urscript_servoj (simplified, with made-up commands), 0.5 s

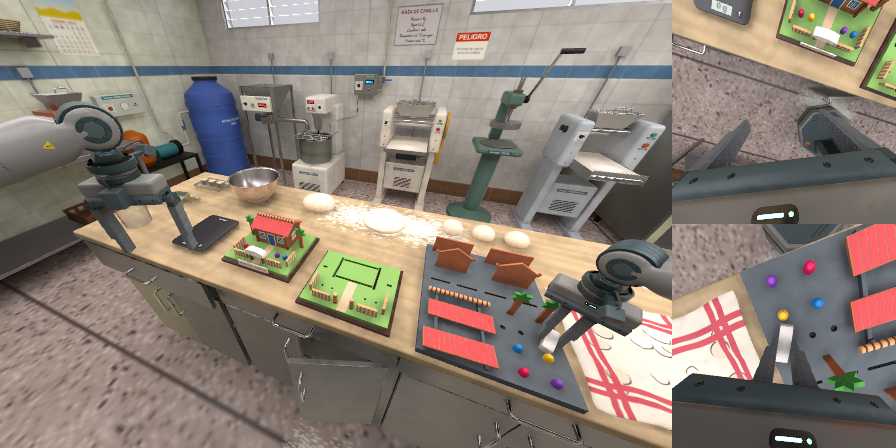R joints 95 95 -106 117 -95 81 -103, 387 -571 42, 0 0 -100, 81 59 0, 22. L joints 105 57 -88 102 -79 103 -134, 575 364 252, 0 0 -100, 0 -100 0, 128. Torso joints 750. Base. Camera 142 -9 593, 81 -7 -58, -9 -100 0
right: servoj([1.6657, 1.6575, -1.8422, 2.0490, -1.6638, 1.4161, -1.8051])
right: rq_move(211)
left: servoj([1.8247, 0.9908, -1.5272, 1.7775, -1.3794, 1.7914, -2.3310])
left: rq_move(0)
set_torso([0.750])
set_base([0.000, 0.000, 0.0000])

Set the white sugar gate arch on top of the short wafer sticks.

right: servoj([1.7065, 1.5799, -1.7439, 2.1453, -1.5944, 1.5386, -1.5170])
right: rq_move(221)
left: servoj([1.8242, 0.9904, -1.5275, 1.7761, -1.3797, 1.7912, -2.3320])
set_base([0.000, 0.000, 0.0003])
